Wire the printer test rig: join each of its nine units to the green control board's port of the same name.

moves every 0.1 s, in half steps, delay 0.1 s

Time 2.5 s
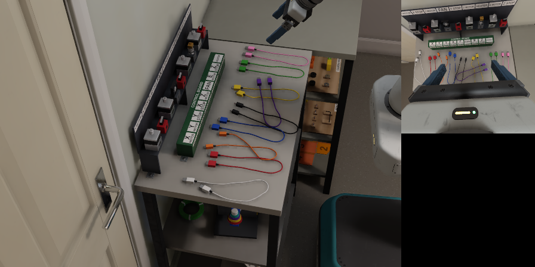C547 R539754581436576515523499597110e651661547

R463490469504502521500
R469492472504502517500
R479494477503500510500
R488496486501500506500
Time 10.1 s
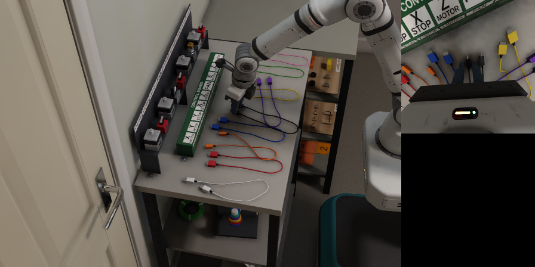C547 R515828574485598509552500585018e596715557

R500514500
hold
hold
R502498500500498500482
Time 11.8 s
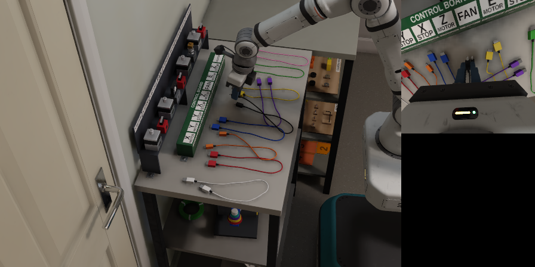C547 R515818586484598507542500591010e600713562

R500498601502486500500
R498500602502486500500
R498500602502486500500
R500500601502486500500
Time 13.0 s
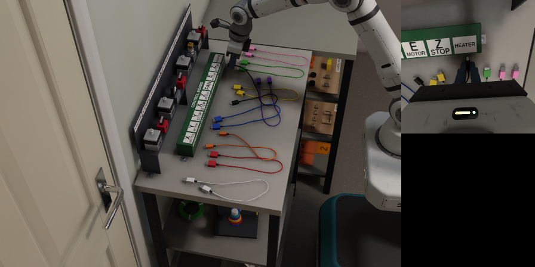C547 R513825626482598505524499597010e592723582

hold
hold
hold
R496500500
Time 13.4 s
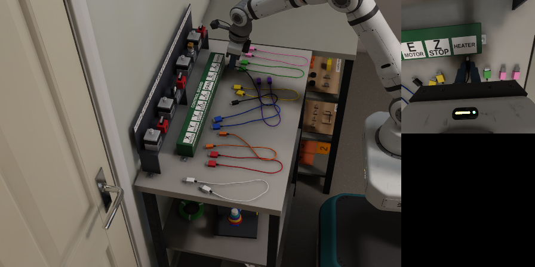C547 R513825627482598505524499597010e592723582

R490500499
R488500501
R490500503
R490498503500500502500
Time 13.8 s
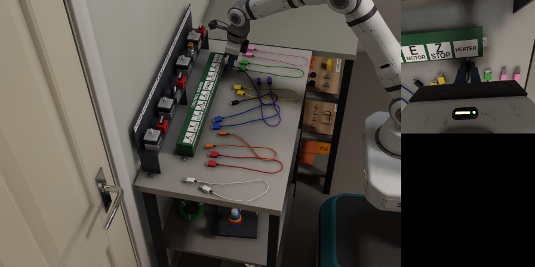C547 R511825627483598505524499597010e590724582

R488498503
R485498504500500504500
R481500506
R477500505501500506500
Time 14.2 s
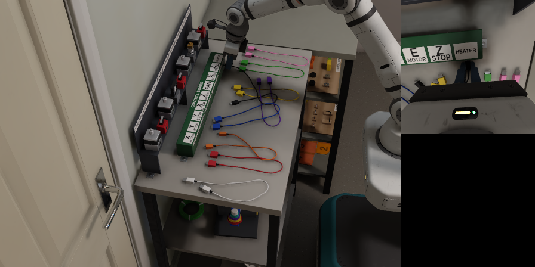C547 R510825627483598504524501597010e590725583

R475500507
R473500509503500506500
R469500508
hold
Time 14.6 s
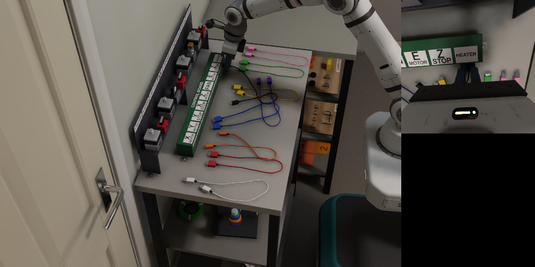C547 R509825627483598504524500597010e589726583

hold
R485500504
R494500501502500504500
R500500500502500502500
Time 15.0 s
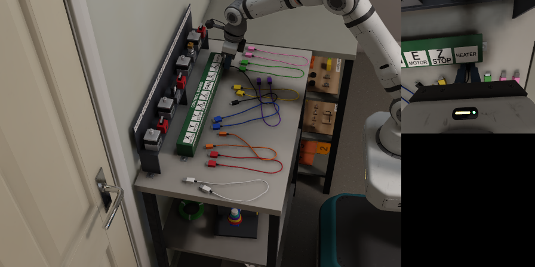C547 R509825627482598504524500597010e589726583

R502500500500500500500
R504500500
hold
hold
R504500500500500500510
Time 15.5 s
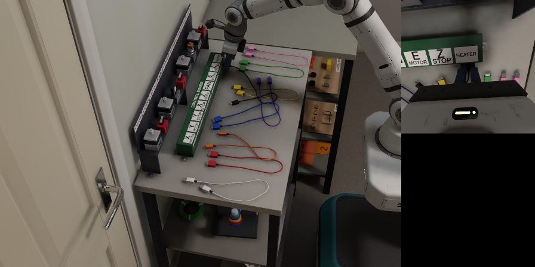C547 R509825627482598504523500597010e589725583

R504500500500500498508
hold
R502498500
R500490498
R500478498500500502500
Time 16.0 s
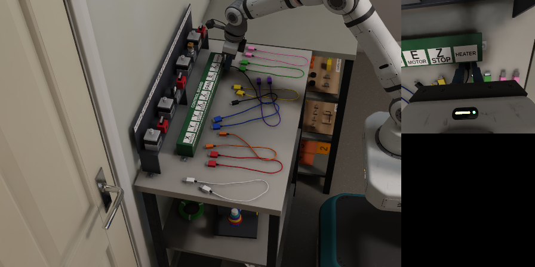C547 R509825627483598504524500597018e590725582

R501460490500498502508
R501444476500496500500
R498450447500492500500
R491472420500486500500
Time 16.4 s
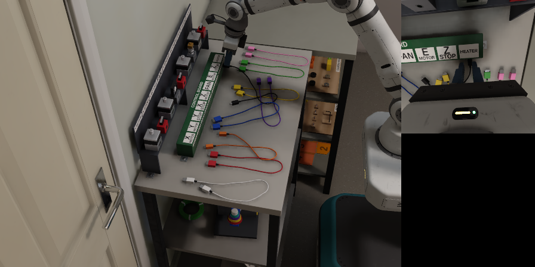C547 R509816624482598504522500598018e593721578

R485492402500482500500
R482502397500480500500
R482504397500480500500
R482504397500480500500
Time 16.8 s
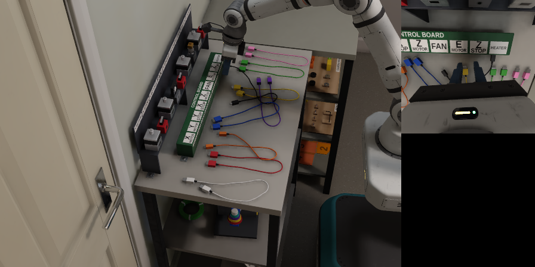C547 R506815604482598502509500600026e594718569

R482504395498482500500
R482504395498482500500
R482504397500482500500
R482504397500480500500
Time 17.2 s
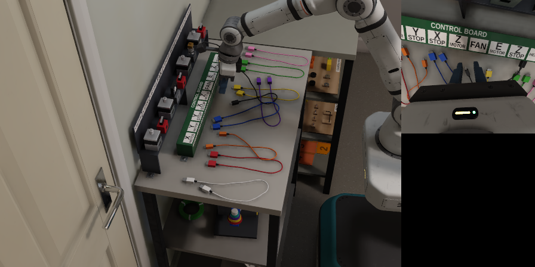C547 R503816582482598499496500600026e593717561

R483504403500482500500
R486504416498484500500
R489502436498488500500
R493500459500492500500
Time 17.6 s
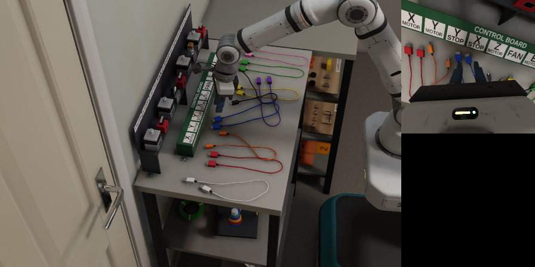C547 R500817563482598497483500599026e591717555

R497500477500496500500
hold
hold
hold
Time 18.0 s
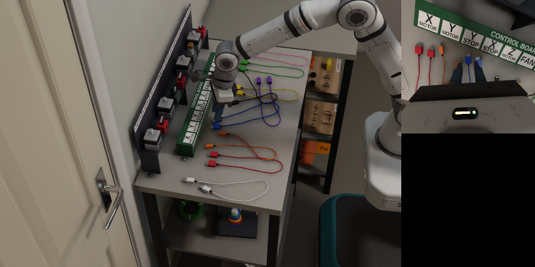C547 R499817559483598497481500598026e591717554

hold
R510512501500506500500
R520526500500510500500
R520544500500510500500
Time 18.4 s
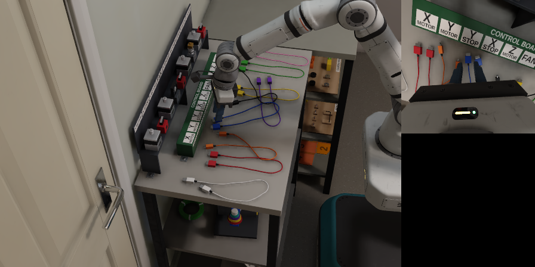C547 R501819559482598497484500599026e592717554

R512556499500508500500
R502552500
R492536499
R486520498
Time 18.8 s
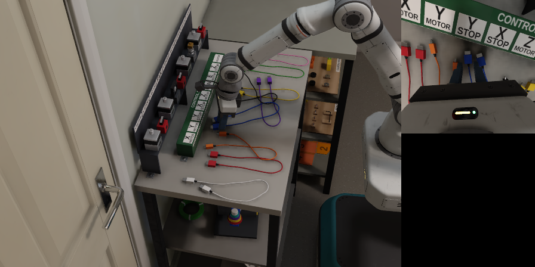C547 R502829559482598498488500599026e588719554

R482512498
R484512498500498500474
hold
hold
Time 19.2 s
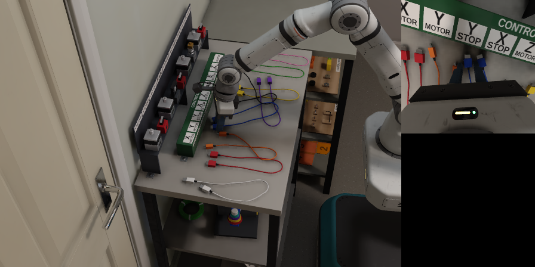C547 R500830559482598499488499599019e586721554

R498504500498500500500
hold
hold
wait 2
R498488500
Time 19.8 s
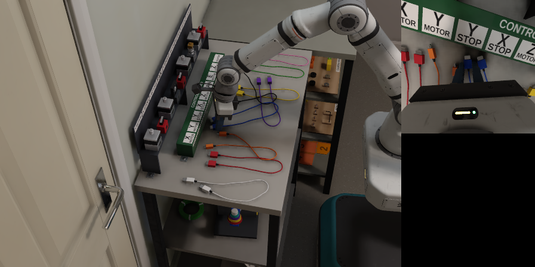C547 R500830559482598498488500599018e586721554

R500472500500502500500
R502452504500510500500
R505448513500520500500
R505462539500528498500
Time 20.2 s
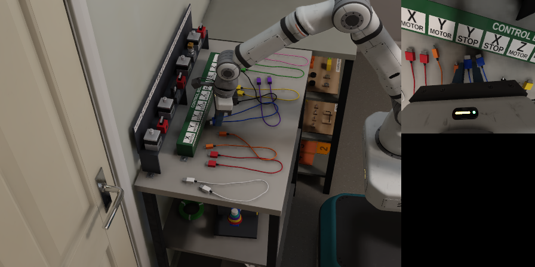C547 R500822560482598499495500600018e590718554

R510482566500532498500
R513496580500532498500
R513502576500530500500
R507510559500522500500
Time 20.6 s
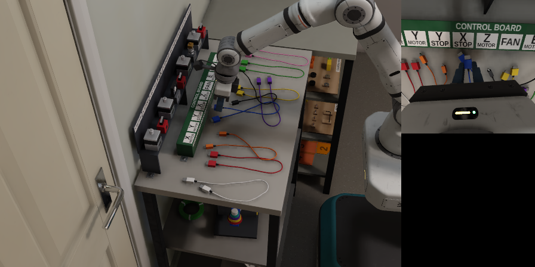C547 R502820574483599503517500599018e591718559

R501518538500514500500
R498522520500508498500
R497520508
R498512502
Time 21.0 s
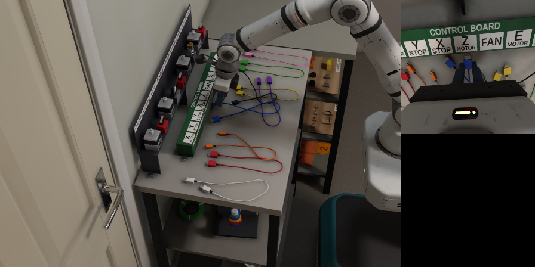C547 R502824580484599504524500597018e589720561

hold
hold
hold
R496498502500500502500
R492498501
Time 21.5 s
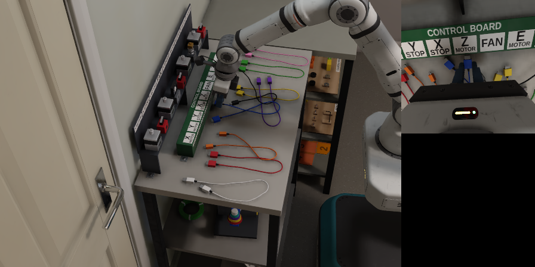C547 R502825580484599504524500597018e588720561

R490500503
R490500503
R490500503502500502500
R488500503
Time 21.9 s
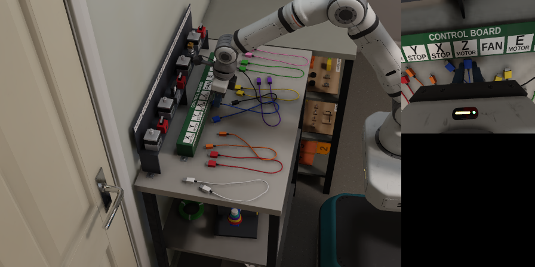C547 R500824580484599504524500597018e587721562

R485500504
R481502506
R479502506501500506500
R475502507
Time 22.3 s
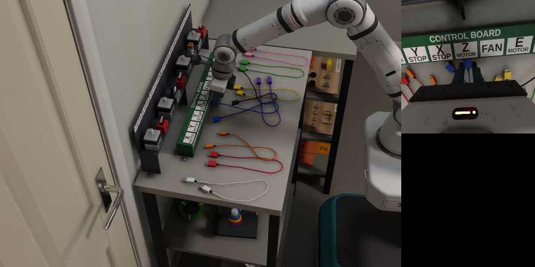C547 R499824580485599504524500597018e586722562

R471502509
R469502508
R469502508503500510500
hold
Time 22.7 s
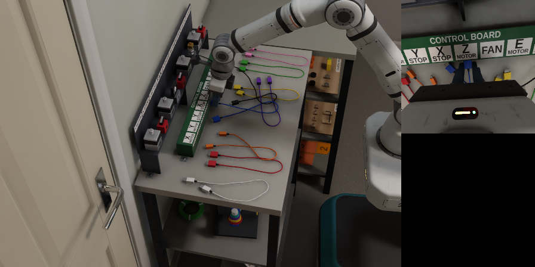C547 R498824581485599504524500597018e585722562

hold
hold
R485502504502500504500
R494500501502500502500
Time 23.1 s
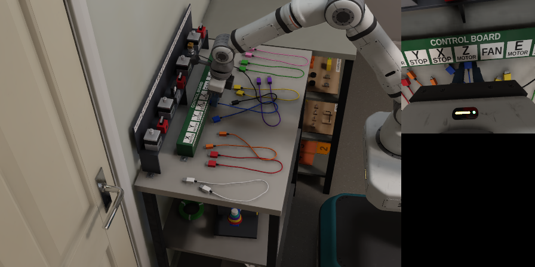C547 R498824581484599504524500597018e585722562

R500500500500500502500
R504500500
R504500498500500500500
hold
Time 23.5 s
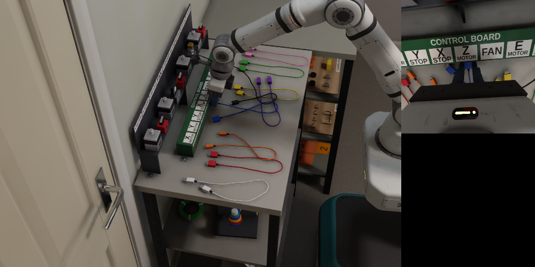C547 R498824581483598504524500597018e586721562

hold
R504500498500500498510
R504500498500500498509
hold
hold
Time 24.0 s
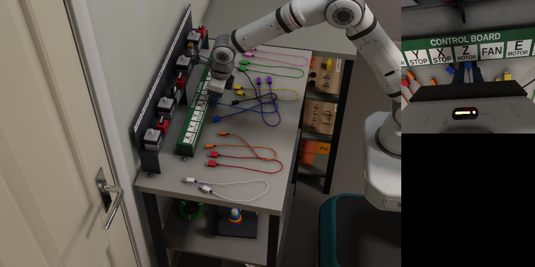C547 R498825581484599504524500597023e586721562

R502496500
R500484500
R504468502500500502495
R515454510500508502500
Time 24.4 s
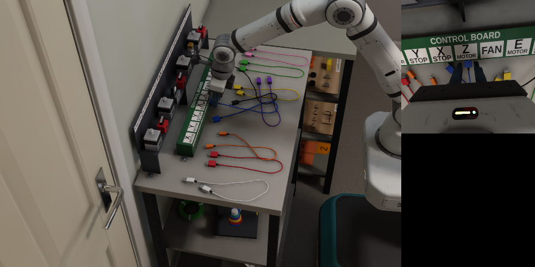C547 R498822581484599504524500597022e588720561

R530452520500520502500
R546466534500540500500
R557486547500556500500
R564498554500564500500
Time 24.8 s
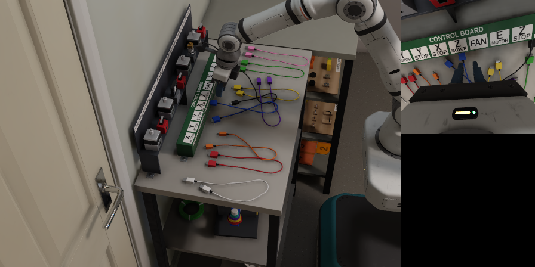C547 R506815586484598507543500590022e596715562

R566504558500566500500
R568506558500566500500
R568506558500566498500
R568504558500566498500
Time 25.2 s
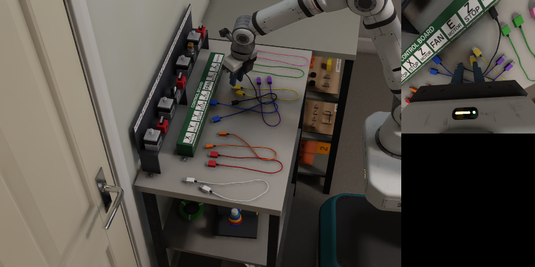C547 R519816598489598514579501561022e602712564

R566504556500566500500
R558504551500558500500
R549504542502548500500
R535502530502534498500
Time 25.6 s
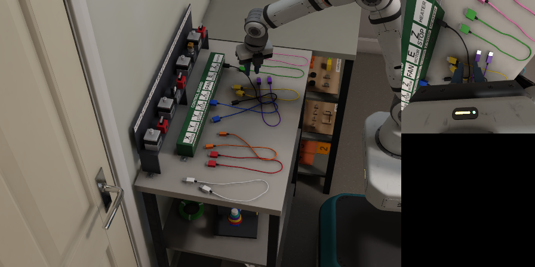C547 R532816609496598517598501521022e606711567

R522500517500522498500
R509500509
R502502502500502500500
hold
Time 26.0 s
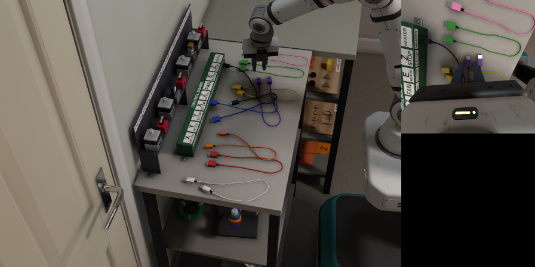C547 R536817613499598518600500507022e607711568

hold
R501510494500504500500
R499522490500508500500
R498536486500510500500
